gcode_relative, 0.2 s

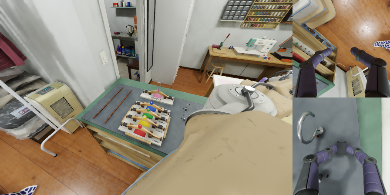R 5 -709 32, 4 -24 -97, -99 -14 -1, 14, tips 0 -15 145, 0 16 146. L 374 248 228, -1 0 -100, 39 92 0, 41, tips 0 29 146, 0 -29 146. Base. Head -48 43. Camera 69 -64 650, 49 -55 -68, -75 -67 0

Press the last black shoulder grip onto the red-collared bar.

T1 G91 G1 X3.0 Y3.3 Z24.3 A0.3 B-2.1 C-1.7 S0.2
